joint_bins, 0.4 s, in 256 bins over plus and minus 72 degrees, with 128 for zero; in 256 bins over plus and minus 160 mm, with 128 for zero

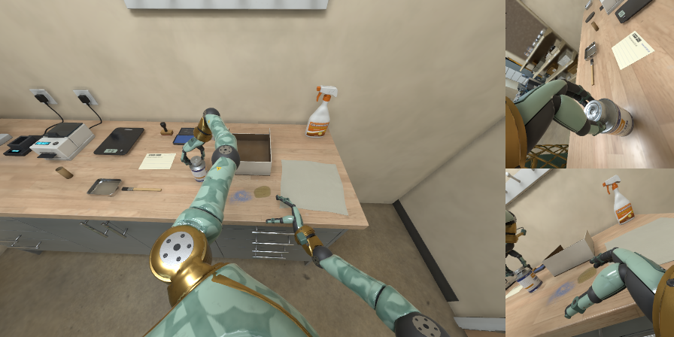R joints 71 -3 58 72 -78 24 62, 353 215 61, -37 89 -26, 93 38 0, 81, tips 13 -10 103, 18 89 104, 3 90 105. L joints 87 30 -92 42 58 -90 90, 261 561 112, 0 0 -100, 95 -31 1, 39, tips 13 -14 104, 18 -65 105, 3 -65 105. Torso joints 775. Camera 111 62 603, 44 48 -76, 73 -68 0

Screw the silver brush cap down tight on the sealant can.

128 128 128 128 128 128 128 255 128 128 128 128 128 128 128 128 128 128 130 128 123 128 126 131 73 128 123 127 128 131 127 129 129 128 128
